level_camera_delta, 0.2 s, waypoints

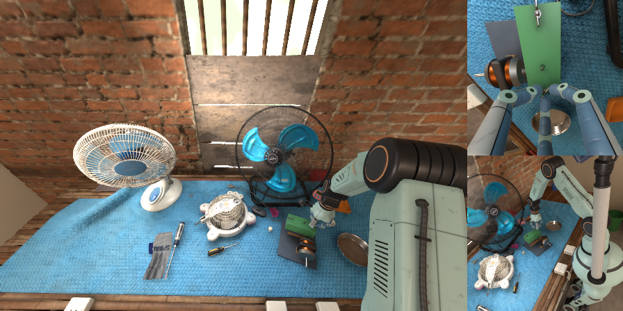R 389 711 394, 0 100 -1, 82 0 57, 14, tips 0 -14 147, 14 8 147, -13 8 147. Base. Camera 1569, 0 60 80, 100 0 0

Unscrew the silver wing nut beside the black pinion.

R500501501501486500493t500504499i496498499m504497499
